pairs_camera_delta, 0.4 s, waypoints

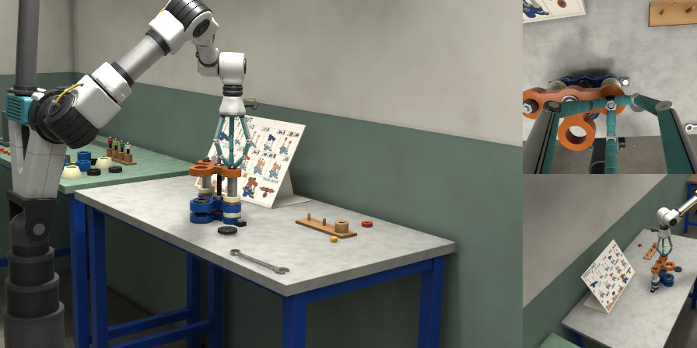R -90 -34 2383, -2 98 21, 7 21 -98, 13, tips 0 -12 199, 14 6 200, -9 8 199. Base. Camera 644, 1 -98 -21

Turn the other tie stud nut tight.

position x=+2 y=+0 z=-1 rotation rx=+0.1 ry=+3.8 rz=+0.5 grip=-12 thumb thumb_x=+0 thumb_y=+7 thumb_z=-3 index index_x=-17 index_y=-7 index_z=-5 middle middle_x=+10 middle_y=-9 middle_z=-5 | base forward=+0 left=+0 turn_left=+0.0
